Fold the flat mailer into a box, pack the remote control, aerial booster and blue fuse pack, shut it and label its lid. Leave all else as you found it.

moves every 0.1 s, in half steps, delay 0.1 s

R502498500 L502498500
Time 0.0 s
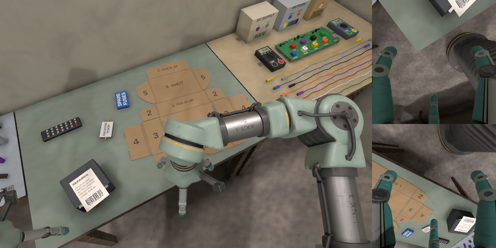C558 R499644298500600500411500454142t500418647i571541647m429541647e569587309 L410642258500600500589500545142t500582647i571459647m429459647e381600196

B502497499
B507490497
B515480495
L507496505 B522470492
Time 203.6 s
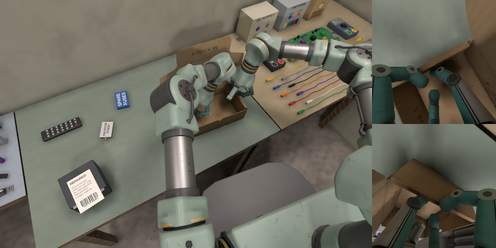C558 R547675394476597489545501411009t500501646i516510608m484510608e622606368 L502677374454586480463502593010t500499646i516491608m483491608e494599331

L493530495t500502501
L493536497
Rt500500501i505503511 L493538497t500503502i498500501
Rt500500501 L493536497i498499504
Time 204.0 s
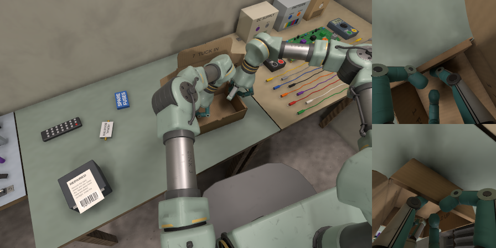C558 R548675394476597489545501411009t500500646i517509609m484510608e622606368 L502679374453586479462502593011t500499646i519491605m483491608e495601331

Rt500501500 Li498498506
Ri505504511 Li497498507
hold
Rt500502498 Lt500499499i495498507
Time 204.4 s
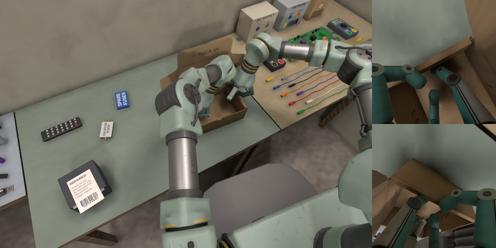C558 R548675394476597489545501411010t500499648i516509608m484510608e622606368 L502679374453585479462502593013t500501648i521490604m483491608e496602332

Li494498508
L490532494i493498508
L490534494i492498508
L490536494i492498509
Rt500501500i505504511 Li491498510
hold
Li490498510
Ri505505510 Li489499509
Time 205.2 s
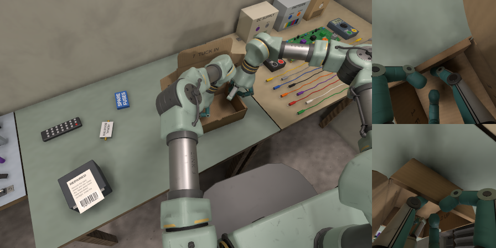C558 R548675394476597489545501411009t500500646i516509608m484510608e622606368 L502679374452585478462502593011t500500647i520490606m483491608e496602332

Li489499509
R499514496 L492538493i488499507
R499502496 L495520495i487499507
R499486496 L497500497
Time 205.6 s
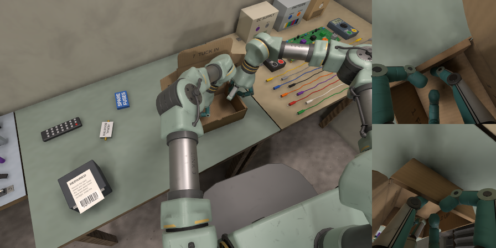C558 R547675394476597489545501411009t500500647i517509608m484510608e622606368 L502678374452585478462502593011t500500647i518490607m483491608e496602332

R499468496t500501500 L504486499i486500506
R501452496500502500500 L509478502i488500504
R508440492502502498500i503503504 L515478501i490501500
R516434490505502495500t500499500i498498494 L516480500i494500498
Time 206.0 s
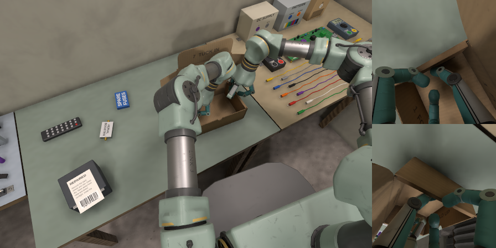C558 R547671394477597489544500410014t500501646i521513618m484510608e623602368 L503676375453586478463503593006t500500646i509490615m483491608e496598331

R528438486506502489500i496496491 L514482499i504501496
R537444482507504484500i496496492 L510486500i510500495e507510503
R549446479508506480500 L509490502i511500496e507516503
R556444477509506477500i499499498 L509494502e507520503
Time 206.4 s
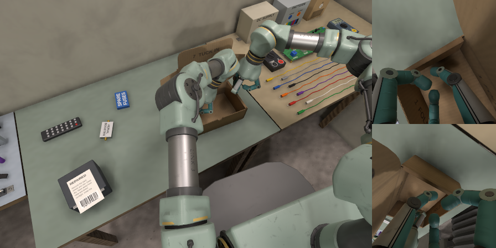C558 R551663393481598491543501410010t500500646i518510610m484510608e625597366 L505674375454586480463502593005t500500646i509491611m483491608e497597331

R553448480509506477500 L511494504i504500499
R545456482508504480500 L515494503
R528470488 L519494504
L519496504
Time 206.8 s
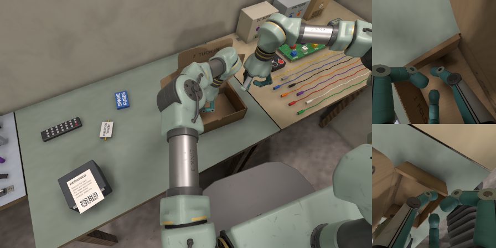C558 R560655390493600497540500408009t500500646i517509608m484510608e629587363 L507673377454586480463502593009t500500646i516491608m483491608e499599331

R505492495 L520498506
L515498505
L511498502
hold
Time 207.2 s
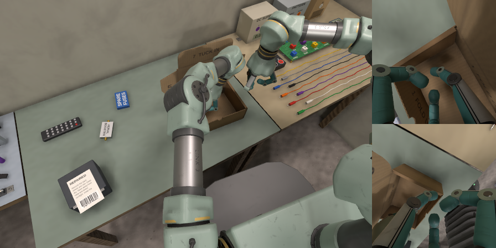C558 R562653390495600498540500408009t500500646i517509608m484510608e629587363 L510673378454586480463502593009t500500646i517491608m483491608e502600332

hold
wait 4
R499496494 L499498494
hold
hold
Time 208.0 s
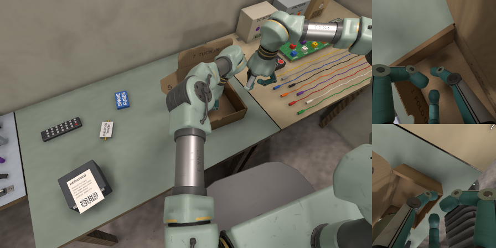C558 R562653390495600497540500408009t500500646i517509608m484510608e629587363 L511673378454586480463502593009t500500646i517491608m483491608e503600332

hold
hold
L499484496
L499472496
L496456493502500498500
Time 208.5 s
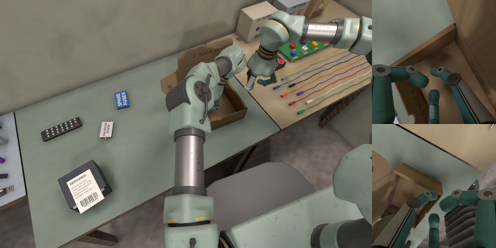C558 R562653389495600497540500408009t500500646i517509608m484510608e629587363 L511671378454586480463502593009t500500646i517491608m483491608e503599332

L491450488503500493500e470470494
L486454483506500489500
L481464478507500484500
L475472473510498479500
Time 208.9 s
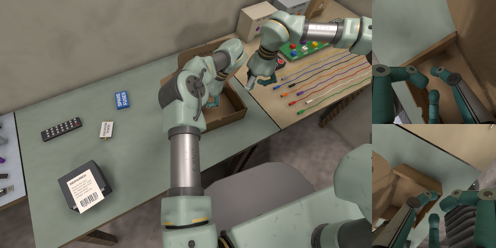C558 R562653389495600497540500408009t500500646i517509608m484510608e629586363 L509665376458589482463502593009t500500646i517491608m483491608e496594330

L472474467511498475500
L467470460513498468500
L461464453516498462500
L456460448519496457500
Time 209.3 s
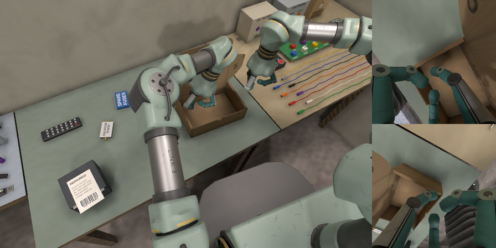C558 R562653389495600497540500408009t500500646i517509608m484510608e629587363 L505661371472595488462501593009t500500646i517491608m483491608e477589326

L453460445519496457500
L456462448520496459500
L459466452516498464500
L467472462513498468500
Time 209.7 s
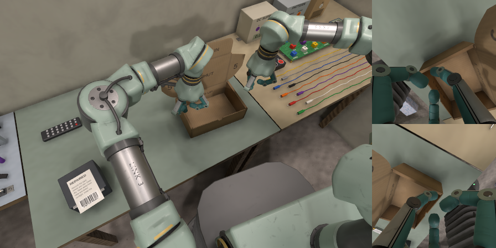C558 R562653389495600498540500408009t500500646i517509608m484510608e629587363 L499656364494600498461500592009t500500646i517491608m483491608e454590314

L475478471509498477500
L486486483505498487500
L493492489503500493500
hold
